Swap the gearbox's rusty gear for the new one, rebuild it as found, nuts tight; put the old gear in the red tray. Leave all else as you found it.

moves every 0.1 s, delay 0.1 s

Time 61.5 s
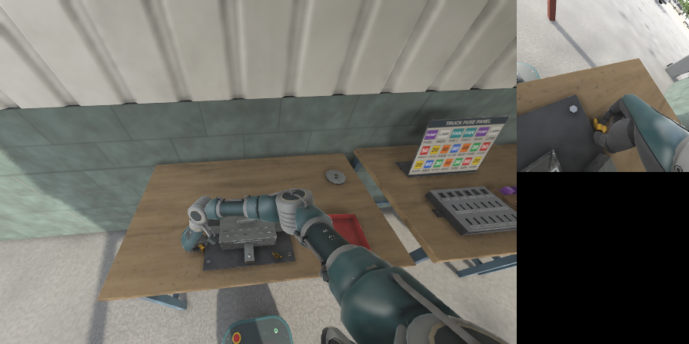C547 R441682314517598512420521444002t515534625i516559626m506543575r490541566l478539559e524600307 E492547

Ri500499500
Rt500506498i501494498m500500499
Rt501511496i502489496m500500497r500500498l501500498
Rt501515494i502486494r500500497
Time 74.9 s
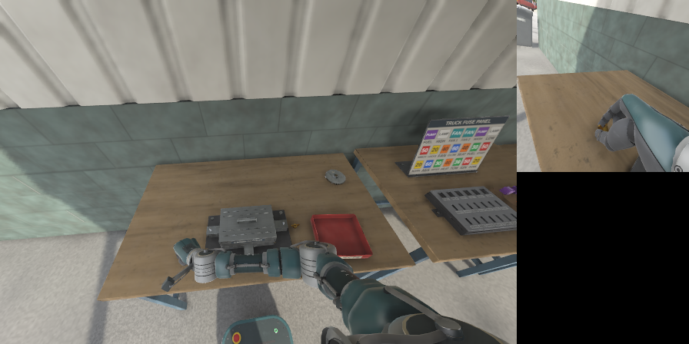C547 R424678301455589494441476577000t515539624i516558625m507545563r490542556l478542551e544629279 E492547

R502502498501500519500t502512496r500501500
R502502499501501519500
R502502499500500519500
R502503498500500518500
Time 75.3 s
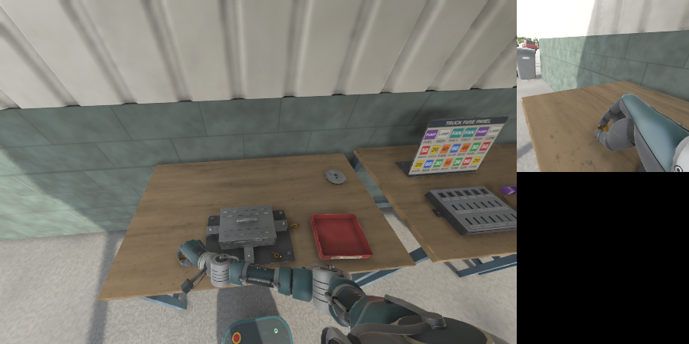C547 R424678301432573495451460577000t515539624i516558625m507545563r490543556l478542551e547637261 E492547

R501505498501500517500
R501510498501500512500
R501513498500500508500
R500508500500501504500
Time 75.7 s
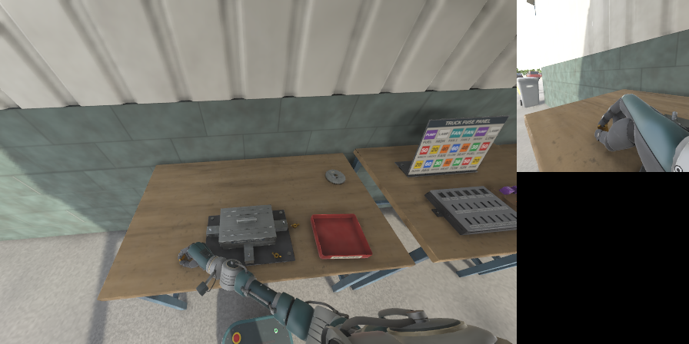C547 R425681301419558495460450577000t515538624i516558625m507545563r490543556l478542551e539640244 E492547

R500502500500501502500
hold
R499500499
Rt501510497i501491497
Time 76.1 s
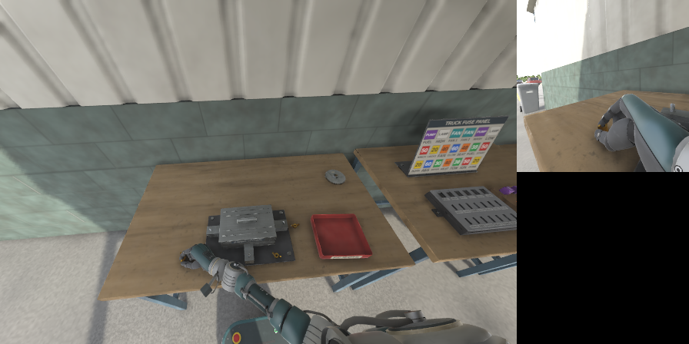C547 R425682301417555495462449577000t515538624i516558625m507545563r490543556l478542551e537641242 E492547

Rt500503499i500497499
Rt500499500i500501500
Rt500499500i500501500
Rt500498500i500502500
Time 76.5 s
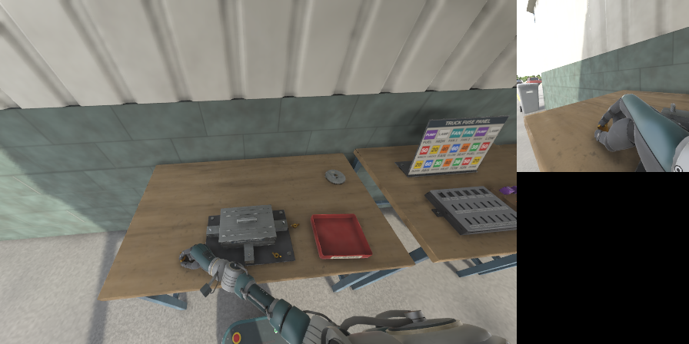C547 R425682301417555496462449577000t515537624i516559625m507545563r490543556l478542551e537641242 E492547

Rt500498500i500502500
Rt500492500i499506500m500500502r500499501l500499501
Rt500489500i499507500r500500503l500500503
Rt499488500i499504500m500499507r500498506l500499504
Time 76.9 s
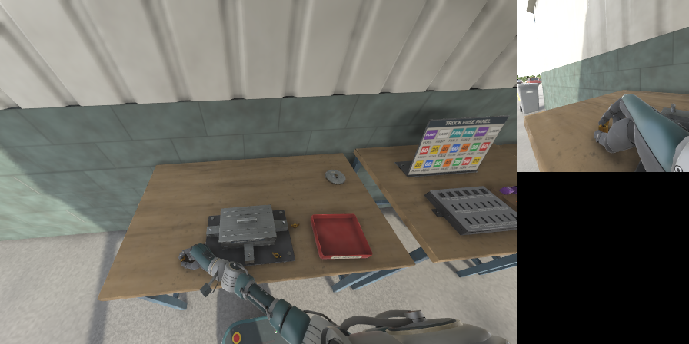C547 R425682301417555496462449577004t516535624i515563625m507545564r490543557l478542552e537641242 E492547

Rt499489500i500501500m500499504r500499503l501498505
Rt498490501m499499507r500497504
Rm499500505r500499505
Rt497491502m500500505l500500502
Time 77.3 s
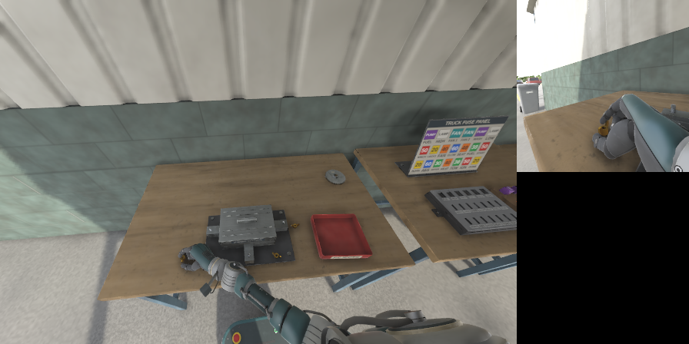C547 R424682301417555496462449577011t517529623i515566625m506543570r490540562l478540557e537641242 E492547

Rr500500502
Rt496492502r500500501
Rl501500501
Rt496491502
R499497499t496491502
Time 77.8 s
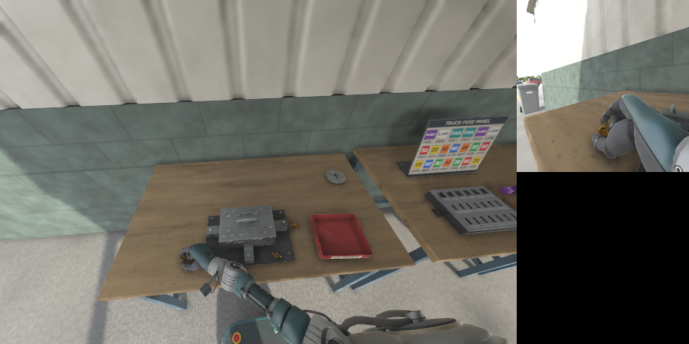C547 R424681301417555496462449577011t517528624i515566625m507543574r490540566l479540559e537641242 E492547

R499491499t495491502l500499501
R499488499
R500486499t499500500
R500485499t502506499
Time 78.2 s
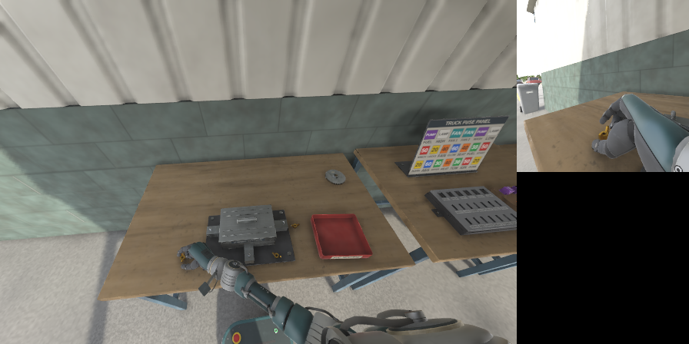C547 R425677301417555495462449577019t512520626i515566625m507543574r490540566l478539560e541640244 E492547

R499486499t503507499
R499492499
hold
hold
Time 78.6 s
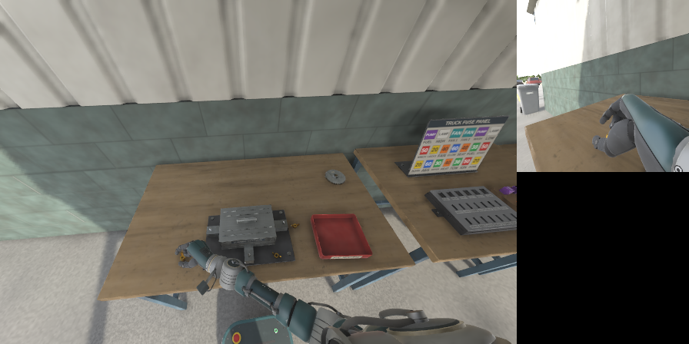C547 R425673301417555495462449577013t515527625i515566625m507543574r490540566l478539560e543640246 E492547

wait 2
R500486500500501498500t500496499i500504500
R502472501500502496500
R505469503499504492500t500497500e528488546
R508475504498506487500e525482555
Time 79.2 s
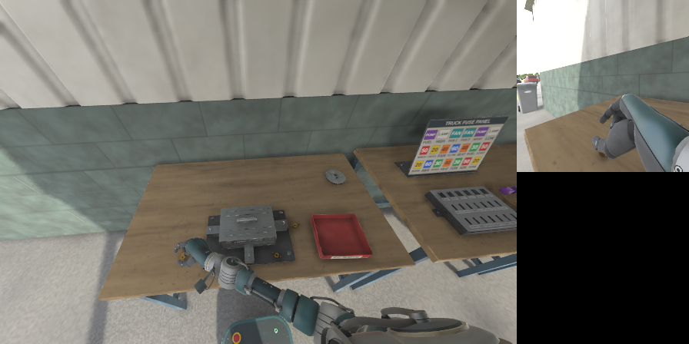C547 R425666302419559497462451578017t515524624i515569625m507543574r490540566l478539560e551638256 E492547

R511481505497507485500e516481551
R511487504497508483500e507483539
R510490504497508483500e499487530
R510490505497508483500
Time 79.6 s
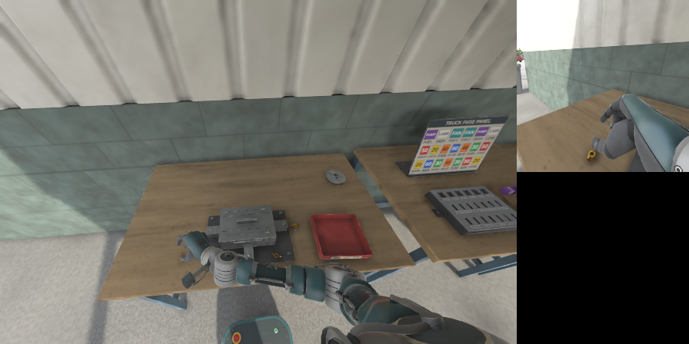C547 R430659304434575502461463585018t515523625i515570625m507543574r490540566l478539560e555631273 E492547

R510490506498508482500
R510490505498508482500
R510490505497508483500
R511491506497508483500e482493515
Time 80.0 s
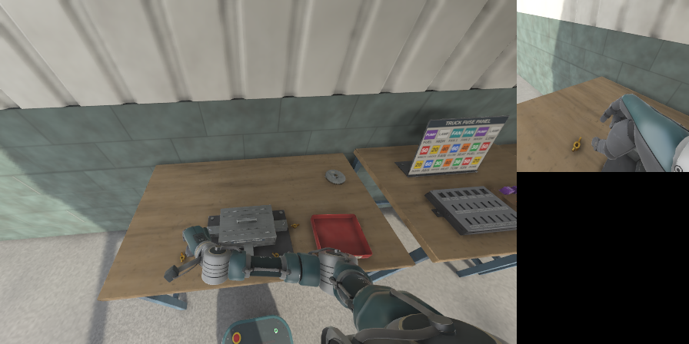C547 R436656306456590506464477590018t515523625i515570625m507543574r490540566l478539560e549628280 E492547

R510491506497508483500
R510491506497508482500
R509491506498508482500
R509492506498507483500
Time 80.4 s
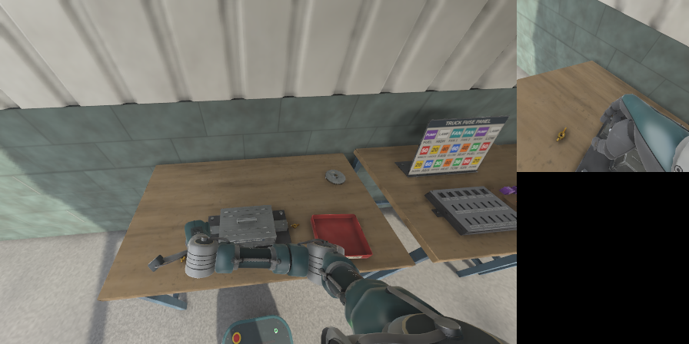C547 R443652310484599505471490595018t515523625i515570625m507543574r490540566l478539560e540626285 E492547

R508494504498506486500
R506495503499505490500
R503497501499503494500
hold
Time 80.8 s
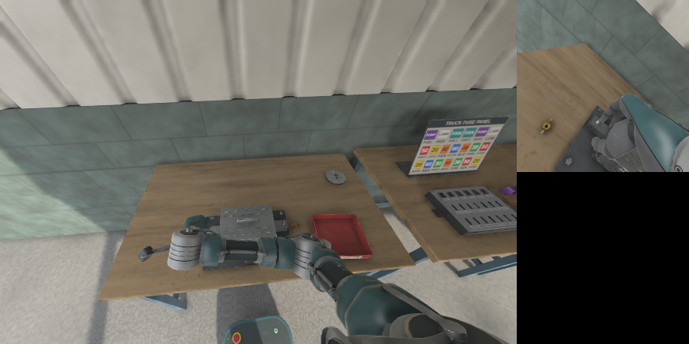C547 R446650311499600504477496597018t515523625i515570625m507543574r490540566l478539560e534624287 E492547

hold
hold
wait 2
R498500499
hold
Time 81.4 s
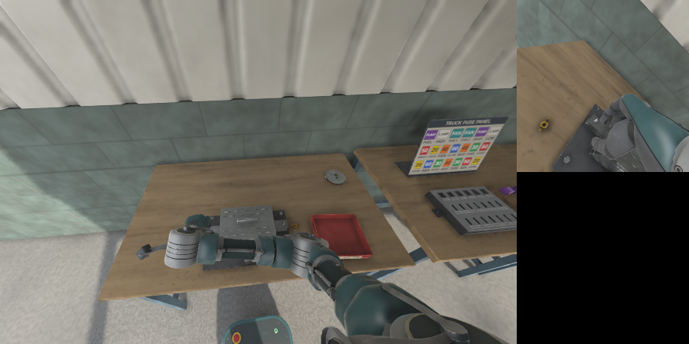C547 R446650311500600503477497597018t515523625i515570625m507543574r490540566l478539560e533624287 E492547

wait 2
Rt500499500i500502501m499500501
Rt500491501i500511502m499501512r500499505l501500501
Rt500479502i502523502m498510532r499501525l502497513
Rt500470500i502528499m498538547r498527550l499509537
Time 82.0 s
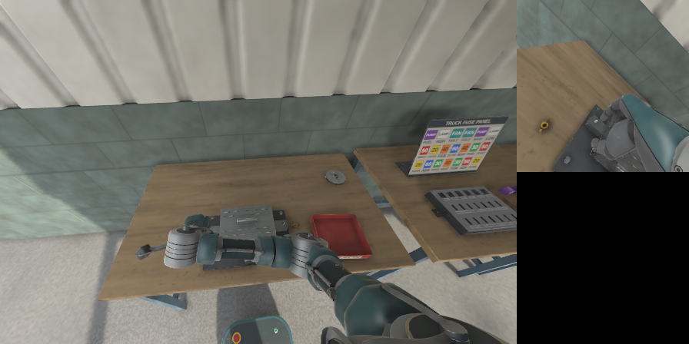C547 R446650311500600503477497597034t515514626i516582628m506544588r490538574l479537563e533624287 E492547

Rt501473497i502523496m498559537r497557549l493541546
Ri504513497m500552518r499559529l492565528
Rt500493498m500526502r499542505l494554506
Rm500510499r500519498l499528493
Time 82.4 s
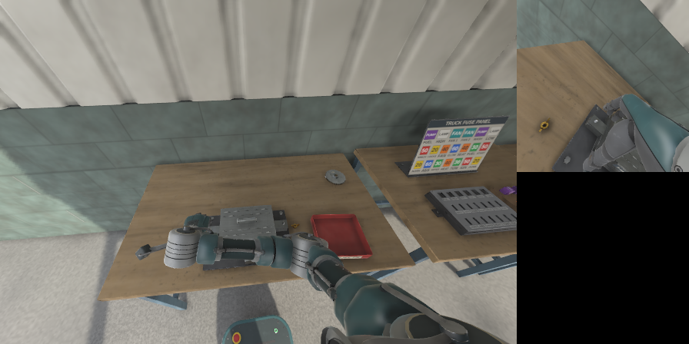C547 R446650311500600503477497597096t515488623i520604625m504603626r488599623l472595607e533624287 E492547

Rl500509495
R505497501t500505501i501494501m500494500r500495499l501494503
R515493506t500511501i500488501m500488500r500489500l500489505
R528491513t500513501i500489500m500488500r500489500l500489504e528495508
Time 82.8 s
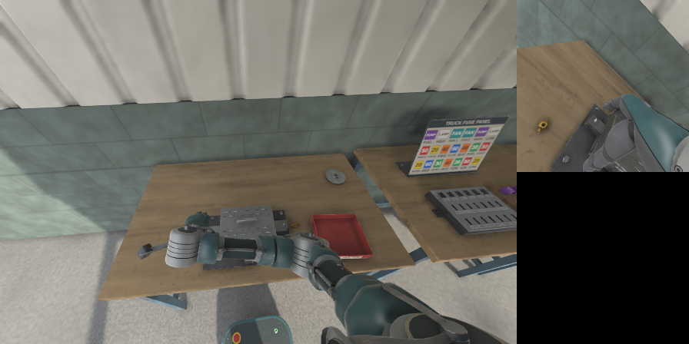C547 R449648313500600503477497597090t515493624i521598627m504599625r487599622l473595607e536624288 E492547

R540494519t500513500i500494499m500488500r500488500l500489502e541493508
R547498522t500512500i500493499m500488500r500488500l500489501e548493505
R549502522t500513500i500489500m500488500r500489500l500488500e551492501
R547504522t500512500i500489500m500488500r500488500l500489500e550490497
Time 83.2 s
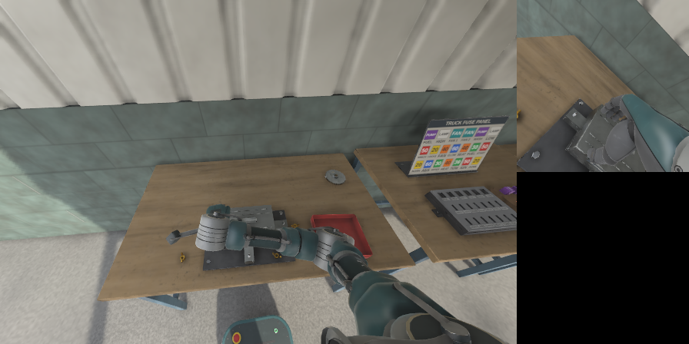C547 R467647322500600503477497597061t515509624i521586626m504584625r487585622l473580610e555620290 E492547

R546507522t500511500i500489500m500488500r500488500l500497500e548488494
R540510519t500510500i500488500m500493500r500489500l500497500e542489492
R530512513t500502500i500495500m500495500r500495500e531492492
R517510507t500503500i500495500m500497500r500497500
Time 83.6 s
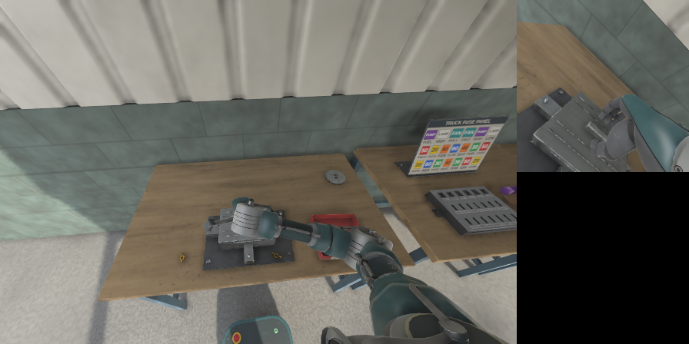C547 R485652331500600503477497597037t515520624i521573626m504572625r487572622l473573609e571616287 E492547

R507505503t500503500i500497500m500499500
Rt501518496i500489498m500496499
Rt500501500i500498500m500499500
Rt500498500i500502500
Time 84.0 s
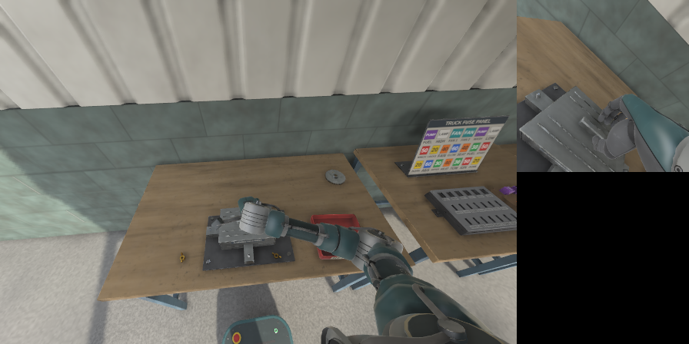C547 R486653331500600503477497597022t516531623i521565625m504569625r487571622l473573609e574616286 E492547

hold
hold
hold
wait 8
R499511499t500504500i500495500m500495500r500495500l500495500
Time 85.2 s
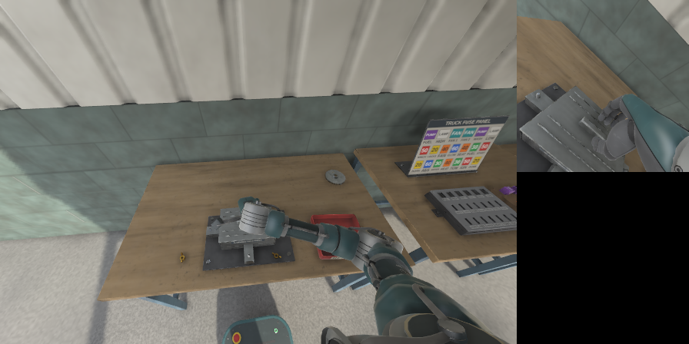C547 R486653331500600503477497597031t515524624i521570625m504570625r487571622l473573609e574616286 E492547

R499520499
R499518498i500495500m500495500r500494500l500495500
R499510499t500503500i500495500m500495500r500494500l500495500
Ri500495500m500495500r500494500l500495500
